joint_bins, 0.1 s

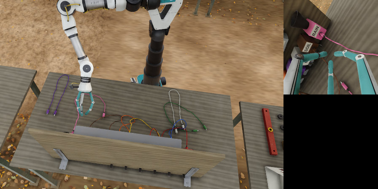R joints 64 95 -113 107 -6 -27 -72, 484 -619 133, 66 -25 -71, -67 24 -71, 25, tips 0 -19 200, 16 9 200, -16 9 199. Torso joints 504. Base. Camera 1186 -474 1426, -50 16 -85, 23 97 5

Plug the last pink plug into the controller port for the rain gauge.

126 129 124 139 119 118 135 36 128 128 128 128 128 128 128 128 128 128 128 128 128
